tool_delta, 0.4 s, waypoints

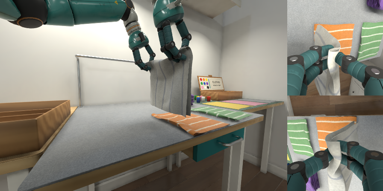R 111 -90 310, 41 89 20, -80 46 -40, 0, tips 0 -7 144, 12 7 146, -12 8 146. L 25 -90 477, 41 89 22, 79 -46 40, 0, tips 0 6 143, 12 -10 146, -12 -8 146. Base. Head 0 5. Camera 927, 0 9 100, 100 0 0

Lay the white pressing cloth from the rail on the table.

R501646551505499499500t500512494i500491496m500490495 L501354552496500500501t500489495i500511496m500509496 B500500500 E500500
